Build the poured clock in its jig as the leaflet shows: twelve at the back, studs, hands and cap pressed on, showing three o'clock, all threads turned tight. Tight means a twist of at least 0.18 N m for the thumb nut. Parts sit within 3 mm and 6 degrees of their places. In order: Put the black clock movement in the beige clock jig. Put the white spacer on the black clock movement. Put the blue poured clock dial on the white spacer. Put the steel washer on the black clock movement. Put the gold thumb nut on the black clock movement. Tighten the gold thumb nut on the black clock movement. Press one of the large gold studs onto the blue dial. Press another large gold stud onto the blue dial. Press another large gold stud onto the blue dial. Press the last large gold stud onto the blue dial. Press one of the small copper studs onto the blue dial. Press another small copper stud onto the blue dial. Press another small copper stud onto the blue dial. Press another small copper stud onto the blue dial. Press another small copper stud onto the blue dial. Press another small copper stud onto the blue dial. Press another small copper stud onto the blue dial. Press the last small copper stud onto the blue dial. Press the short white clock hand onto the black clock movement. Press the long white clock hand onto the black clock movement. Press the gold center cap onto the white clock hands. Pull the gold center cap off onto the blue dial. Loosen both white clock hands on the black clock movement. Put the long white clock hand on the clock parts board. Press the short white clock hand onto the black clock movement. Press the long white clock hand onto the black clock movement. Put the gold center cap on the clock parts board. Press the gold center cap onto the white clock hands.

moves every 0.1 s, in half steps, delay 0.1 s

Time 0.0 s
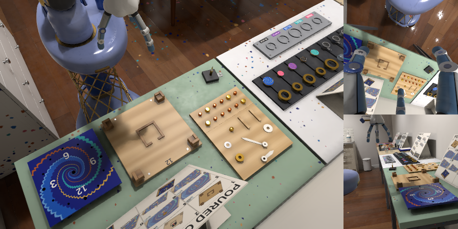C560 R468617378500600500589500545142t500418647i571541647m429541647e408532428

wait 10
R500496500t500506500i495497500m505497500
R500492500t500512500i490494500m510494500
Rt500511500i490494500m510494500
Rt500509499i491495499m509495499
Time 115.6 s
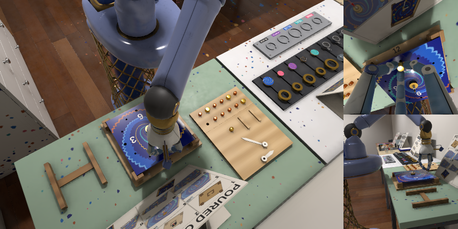C560 R494665312500600500408500539014t500485646i513507646m487508646e520559376

R497510499
R497512499
R500514500
R500514500
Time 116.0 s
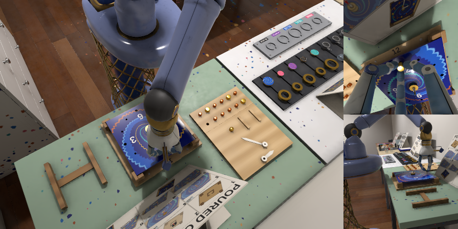C560 R494668312500600500408500539014t500485646i513507646m487508646e520560375

R500512500
hold
R498502501
hold
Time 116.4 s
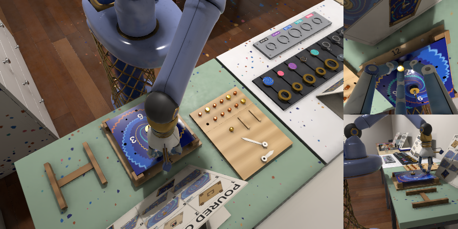C560 R494670312500600500408500539014t500485646i513507646m487508646e521561374

hold
R500502500t500507497i492496496m508495496
R500508500t500513493i485492491m516491490
R500514500t500519489i478488485m523487484
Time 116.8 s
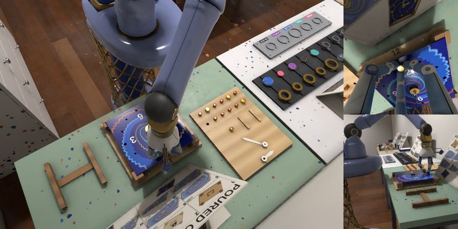C560 R494670312500600500408500539014t500485646i513507645m487507646e521561374

R500518500i478488485m523487484
R500516500t500520488i476486482m526485481
R500512500t500516491i480489487m521488486
R498504501t500506498i493496497m508495497
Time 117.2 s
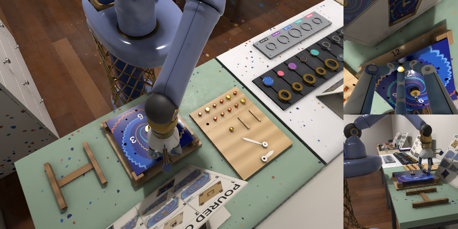C560 R494671312500600499408500539011t500487645i512507644m488507645e521562373

R498498501t500499500i500501500m499500500
R500496500t500499500i501501500m499501500
R500496500t500499499i501501499m499501499
Rt500499499i501501499m499501499
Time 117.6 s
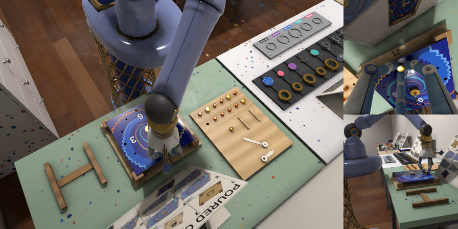C560 R494671312500600500408500539016t500484646i514508645m486508646e520562373

hold
hold
hold
R501484502500498500500
R507466508500494500500
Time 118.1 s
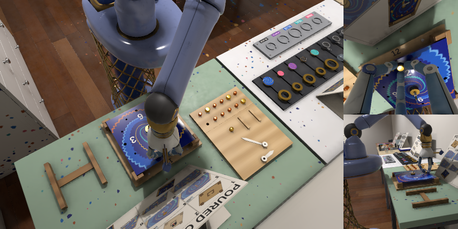C560 R494670312500600500408500539018t500483645i514508644m485509645e520561374

R526458529500488500500t500499501i501500501m499501501
R549460554500484500500t500497501i502501501m498501501
R565470574502480499500t500497502i503501502m498501502e524460576
R574482581502478499500i502501501m498501501
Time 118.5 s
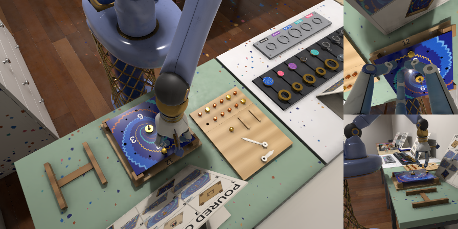C560 R500663318500600499405500532020t500482645i515509645m484509645e522554382

R580492586502476499500t500498501i502501501
R578500586501478502500t500499500
R578508586501478502500
R577516585502478499500
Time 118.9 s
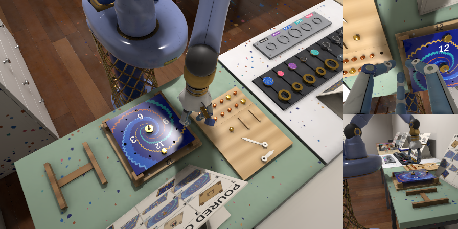C560 R518661338500600499401500513025t500479647i518510646m482510646e526547400

R568532575502478499500e520504548
R552544559502480499500
R533546538502486499500
R514538519502490499500
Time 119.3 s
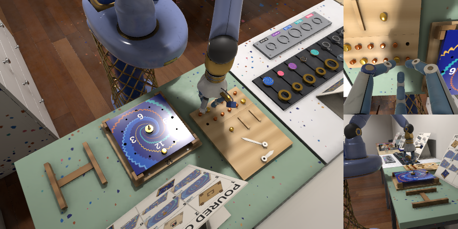C560 R532668353500600500400500498025t500479646i518510646m482510646e530547411

R504522505
hold
hold
hold
hold
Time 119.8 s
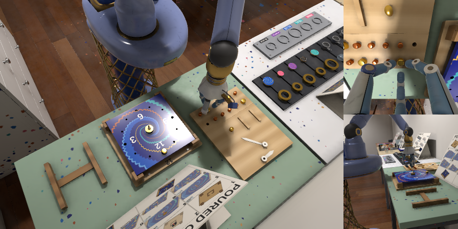C560 R533672355500600500400500495025t500479646i518510646m482510646e532549409

R501510497500496500500
R501520497498494501500t500502500i498499500m502499500
R502522499t500505500i496498500m504498500
R500520500500498500500
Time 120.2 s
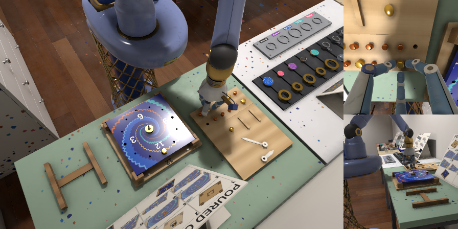C560 R533675354500600500400500492023t500480646i517510646m483510646e532550408

Rt500505500i496498500m504498500
Rt500501499i498499499m502499499
Rt500504498i495497497m506496497
Rt500505497i493496496m507495496
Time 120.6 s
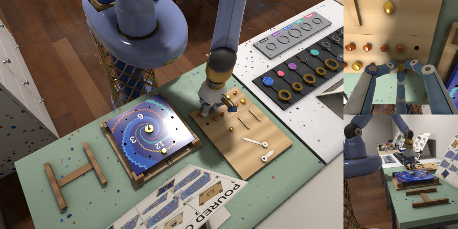C560 R533677354500600500400500491016t500484646i514508646m486508646e533552407

R500500500
Rt500505498
R500498500t500506498m507496497
R498480501
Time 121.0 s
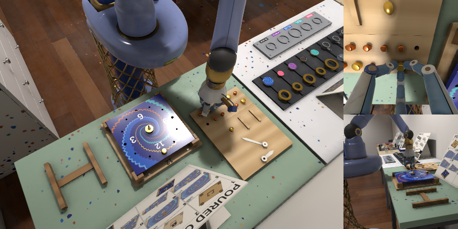C560 R533677354500600500400500491014t500485646i513507645m487507646e533552407

R492458496
R470436484i493496497m507496496
R445426471t500506497m508495495
R417436457t500507497i492495496m509495495e459462482
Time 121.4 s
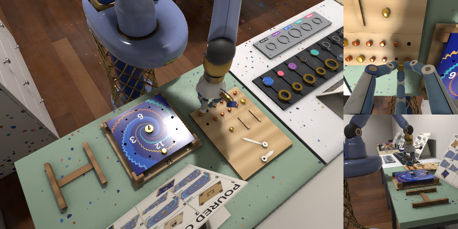C560 R530669353500600500400500491014t500485646i513507645m487508646e529547409

R397456447e460476460
R387474442e462488445
R387488442500500500500e463498436
R387494442e466504431
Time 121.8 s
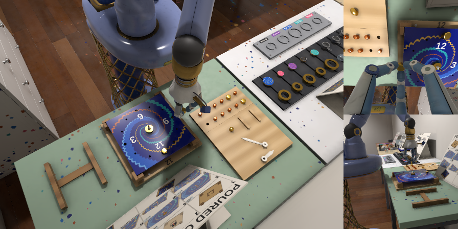C560 R506658341500600500400500491013t500485646i513507646m488508645e520540401

R384498440
R384504440
R387508442
R389514443
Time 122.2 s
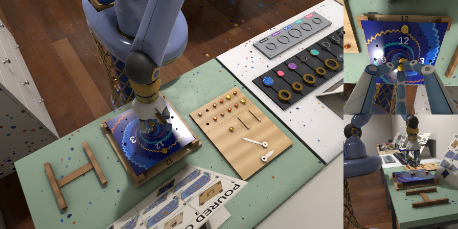C560 R481658328501600500400501491013t500485646i513507646m488508645e511542385

R404522449
R432528465
R460530481
R485518492
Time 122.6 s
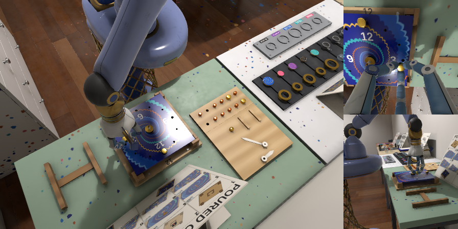C560 R463664318501600501400501491013t500485646i513507646m488508645e501549370

hold
R500500500
hold
hold
hold
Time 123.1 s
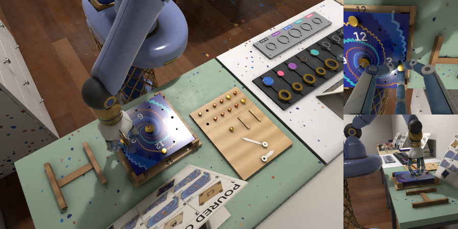C560 R462665318500600500400500491013t500485646i513507646m488508645e500551367

hold
R501506504
R502512506m508494496
R501514504
R503514501
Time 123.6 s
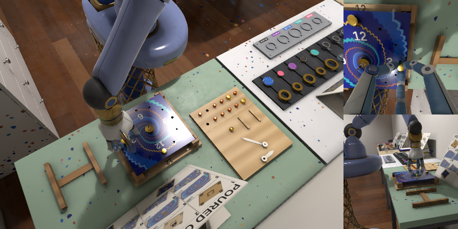C560 R462667318500600500400500491013t500485646i513507646m488508645e500551367

R503514501
R500512500e507510496
hold
R500502500
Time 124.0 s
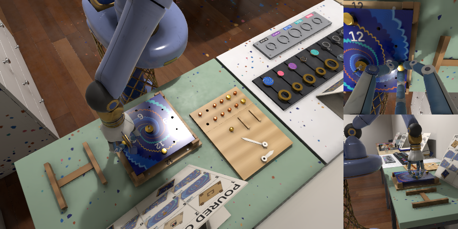C560 R462669318500600500400500491013t500485646i513507646m487508646e501553366

hold
hold
R500502500t500510495i488493493m512492493
R500508500t500519489i478487485m522486485
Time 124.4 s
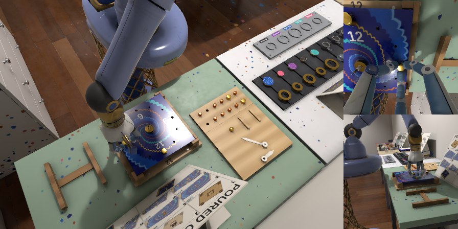C560 R462670318500600500400500491013t500485646i513507646m487508646e501553366

R500514500t500526482i469482474m531481474
R500518500t500526483
R500518500i470482475
R500514500t500520489i476486484m524485483
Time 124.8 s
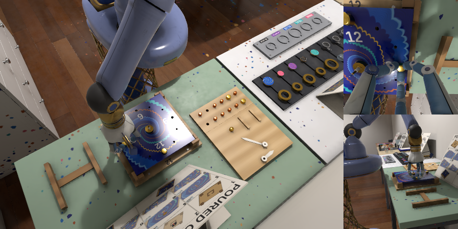C560 R462671318500600500400500491011t500487645i512507644m488507645e501554365

R500506500t500507497i491495496m509494496
R500498500t500499500i500500501m500500501
R500498500t500499500i501500500m499500500
R500498500t500498499i501501499m499501499
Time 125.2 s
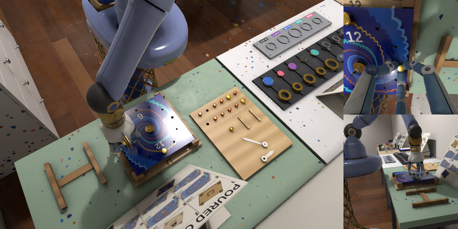C560 R462671318500600500400500491013t500485645i513508645m487508646e501554365

Ri501501499m499501499
hold
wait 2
R503482503
R513464508
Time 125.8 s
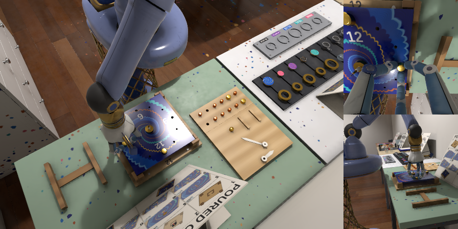C560 R462671318500600500400500491018t500483645i514509645m486509645e501553365

R543458524t500499501i501500500m499500500
R572460540t500497501i502501501m498501501
R594470552t500497501i503501501m497501501
R604480557500502500500t500497501
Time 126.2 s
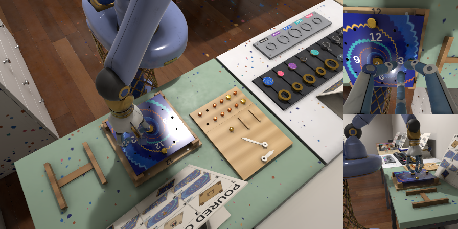C560 R471662323500600499400500491019t500482645i515509645m485509645e505546375

R609488558i502501501e550480578
R607492558t500499501
R609496558m499500501
R607498558502502499500
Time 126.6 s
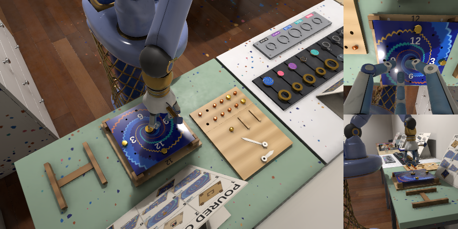C560 R494659336500600499400500492024t500480646i517510646m483510646e515541392

R607500558
R609502560
R607506560502500499500e535510564
R607508558502502499500e536516562
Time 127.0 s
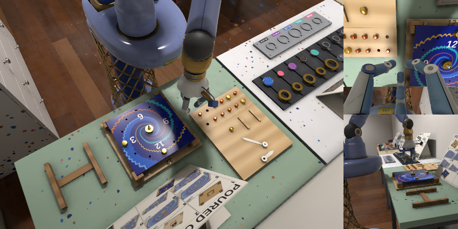C560 R515659347500600499400500493025t500479647i518510646m482510647e522540408

R609514560e533520557
R604520557e531526551
R595532554e534534542
R582540545
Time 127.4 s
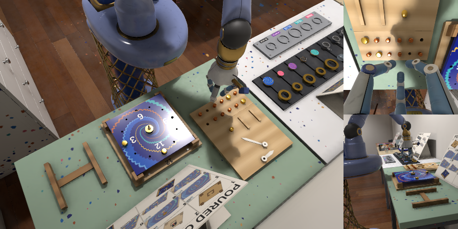C560 R541662361499600499400499494025t500480647i518510646m482510647e530545421

R553542529
R525540513501502497500
R509524503
R503508501499500498500
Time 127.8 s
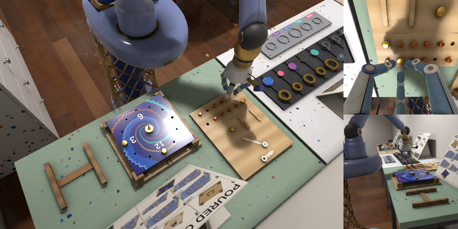C560 R554671368499600500400499495025t500480647i518510646m482510647e536552425

hold
R497498499
hold
hold
